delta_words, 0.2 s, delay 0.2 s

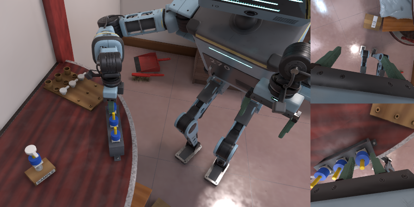R -110 710 691, -1 100 0, 0 0 100, 43. L 349 507 465, 0 100 0, -77 0 63, 110. Base. Camera 805, 6 70 71, 100 -9 0

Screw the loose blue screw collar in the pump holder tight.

R up 1 ccw 51 L right 0 B500500500
